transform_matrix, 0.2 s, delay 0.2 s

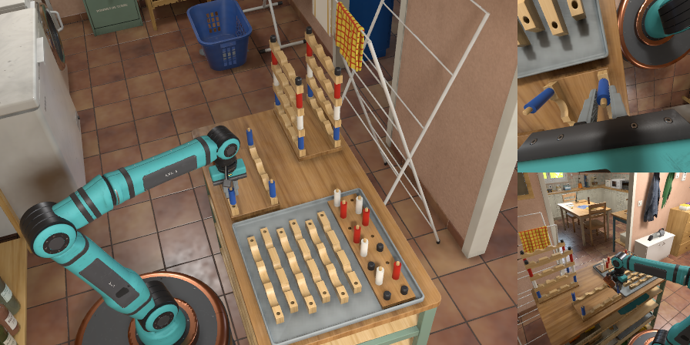R 354 232 963, 0 0 -100, -95 -33 0, 21. Base. Camera 610 -987 2300, -9 70 -71, 100 4 -8
matrix: 0.326 -0.945 -0.003 0.354 -0.945 -0.326 0.002 0.232 -0.003 0.002 -1.000 0.963; gripper: 0.021
base: 0.000 0.000 0.000

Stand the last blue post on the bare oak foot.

matrix: 0.318 -0.948 0.004 0.354 -0.948 -0.318 0.005 0.233 -0.004 -0.006 -1.000 0.948; gripper: 0.000
